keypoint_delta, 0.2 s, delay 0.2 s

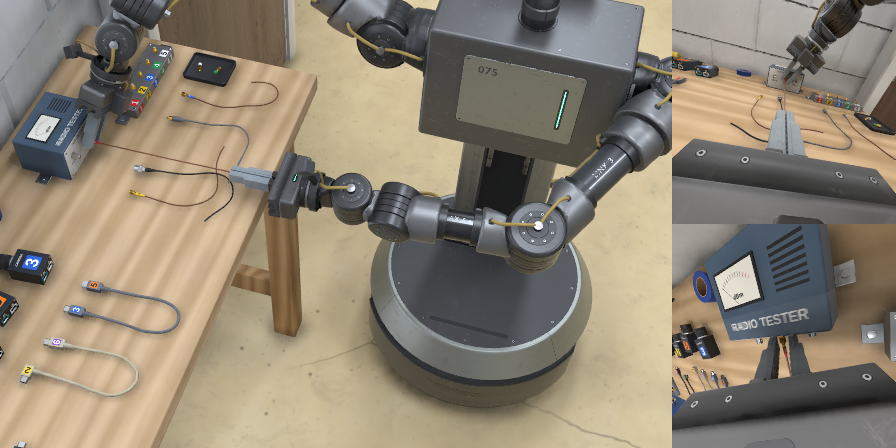R -433 1308 1174, -35 88 -33, 26 43 87, 15. L -167 1311 1092, -96 1 27, 27 1 96, 0. Camera 1358, 0 80 60, 100 0 0

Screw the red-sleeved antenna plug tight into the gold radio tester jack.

R483490442532539610534504616 L500500500502500505500500496
